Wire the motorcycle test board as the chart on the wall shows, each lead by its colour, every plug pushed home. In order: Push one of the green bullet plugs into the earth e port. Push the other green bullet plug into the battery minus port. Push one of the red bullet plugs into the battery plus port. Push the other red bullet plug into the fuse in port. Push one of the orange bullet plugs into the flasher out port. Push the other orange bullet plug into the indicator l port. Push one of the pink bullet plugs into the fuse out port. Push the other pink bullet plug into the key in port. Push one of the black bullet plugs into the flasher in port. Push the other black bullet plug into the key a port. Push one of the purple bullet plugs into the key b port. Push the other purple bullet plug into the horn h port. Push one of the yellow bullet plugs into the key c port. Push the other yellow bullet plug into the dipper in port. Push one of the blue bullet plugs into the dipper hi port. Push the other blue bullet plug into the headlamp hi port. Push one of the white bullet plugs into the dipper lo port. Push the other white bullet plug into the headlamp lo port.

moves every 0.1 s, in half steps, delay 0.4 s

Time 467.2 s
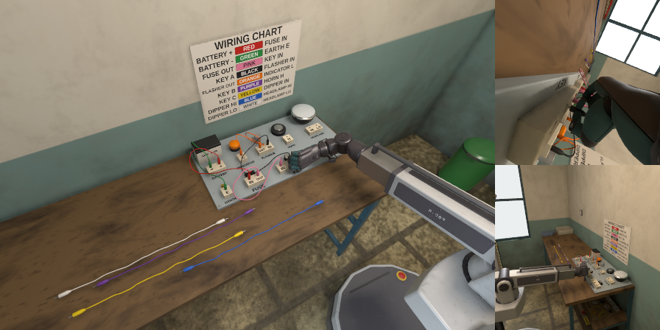C550 R539695425421537549448503415000t517537604i519556603m507532570r492529564l483531557e605669404

Rt506526478
hold
R496514504
hold
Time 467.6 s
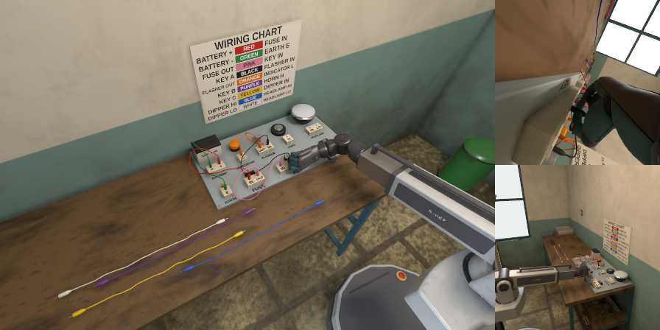C550 R539696425421537549448503415000t516538604i519556603m507532570r492529564l483531557e605670405

hold
R499508501t505523482i505480483r500500498l501500500
R500502500499500499500t505519487i504483487m500500499l500500499
R501500501494500492500t504514490i503487490
R500498503489500483500t503510494i502491494
R499496501486502477500t503508495i502492495
R499494501484502476500t502505497i501495497l501500501
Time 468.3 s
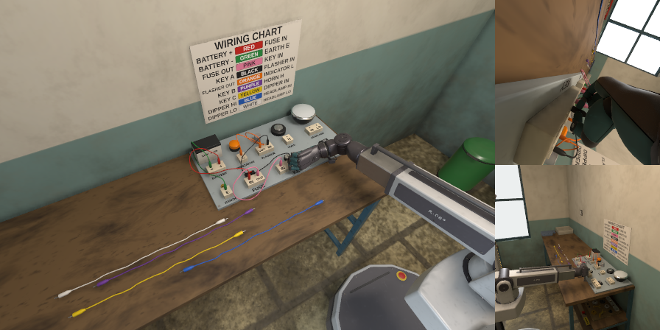C550 R539696425421537549448503415000t515538604i519556604m507532570r492529564l483531556e605670405

R500494503490500484500t502504497i500496497m500500501
Rt501503498i499497498m500501503r500501501l501500503
Rm500501505r499501503l501500505
Rt500503498m500501505l501500505
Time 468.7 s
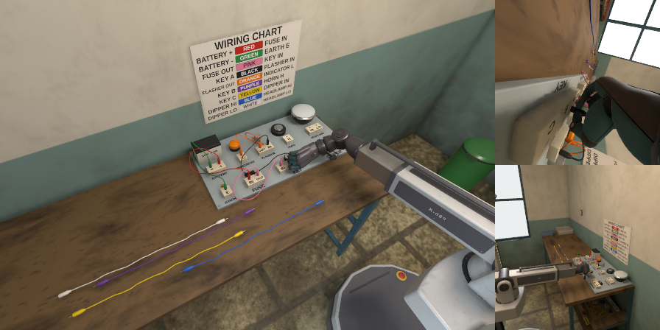C550 R539696425427551546448503415000t517537605i521556604m507532569r492529563l482531556e602665406

Rm500500502r500500501l500500502
Rt500501500i500499500m500500499r500500498l500500499
Rt500499500i500501500m500499497l500500498
Rm500500497l500500498
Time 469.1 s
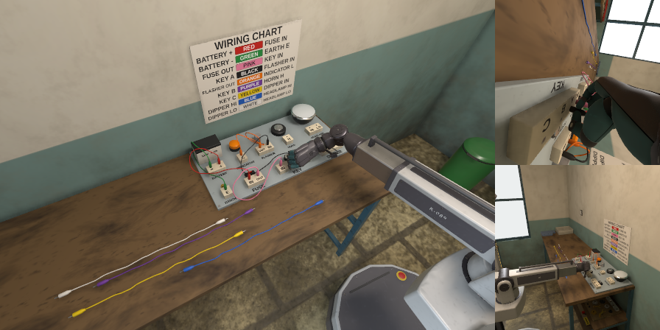C550 R539696425430556544448503414000t518537604i519557603m507533573r492530566l483531558e600662407

Ri500501500
Rt500499500i500501501r500500499
Rt500496501i500503501
Rt500493500i499508502m500500505r500500503l501500504
Rt500495499i498508501m499501510r500500506
Rt500498499i499504500m499502511r500500505l500501509
R503498500m499503509l500500505
R511494494499500499500t500501500i500499500m500501503r499501503l500500506
